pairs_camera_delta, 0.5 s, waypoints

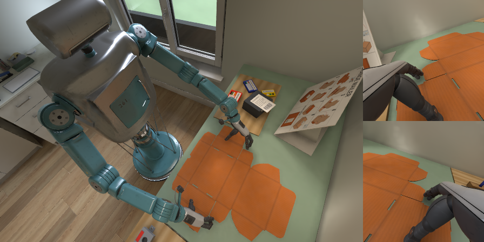R 89 409 749, 37 17 91, 75 53 -40, 96, tips 15 -12 123, 21 106 124, 4 106 125. L 303 120 894, -10 80 60, -89 -34 31, 96, tips 15 12 123, 21 -106 124, 4 -106 125. Base. Camera 1638, -15 -53 -84

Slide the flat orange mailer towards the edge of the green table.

R: position x=-4 y=-10 z=+14 rotation rx=+0.0 ry=-0.1 rz=+0.1 thumb thumb_x=+0 thumb_y=+0 thumb_z=+0 middle middle_x=+0 middle_y=+0 middle_z=+0 | L: position x=-17 y=+6 z=+5 rotation rx=+0.1 ry=-0.1 rz=+0.0 thumb thumb_x=+0 thumb_y=+0 thumb_z=+0 middle middle_x=+0 middle_y=+0 middle_z=+0
